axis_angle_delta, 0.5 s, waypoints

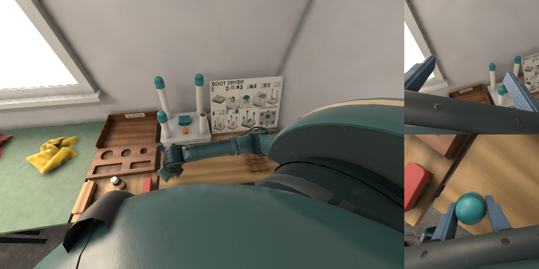R 385 -55 843, 28 12 -95, 40 -92 0, 43. L 423 144 1417, 80 -57 -18, -59 -71 -38, 110. Base. Head -32 50. Camera 94 -40 1416, 54 -33 -77, -52 -85 0

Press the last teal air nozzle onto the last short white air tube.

right position: 6.0 -13.5 11.5; rotation: 0.00 0.01 -1.00 32.7; gripper: 3.3
left position: 0.0 0.0 0.0
base: 0.0 0.0 0.0
